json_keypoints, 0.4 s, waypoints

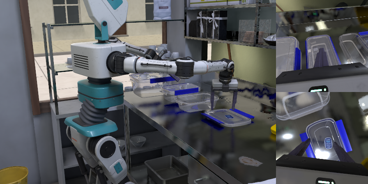R 545 -471 66, 18 19 -97, 72 -69 0, 103. L 639 -15 141, 63 -34 -70, -36 -92 13, 0. Camera -808 -1502 592, 58 78 -25, 80 -60 -3
{"right": {"points": [524.0, -493.3, 181.6, 500.7, -428.4, 65.7, 589.5, -513.9, 65.5]}, "left": {"points": [563.0, 26.1, 224.0, 635.2, -24.3, 141.8, 642.5, -5.8, 139.3]}}

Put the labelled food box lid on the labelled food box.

{"right": {"points": [547.8, -491.0, 188.2, 501.3, -448.9, 68.8, 608.9, -509.1, 69.3]}, "left": {"points": [563.0, 26.3, 224.0, 635.2, -24.1, 141.8, 642.4, -5.7, 139.2]}}
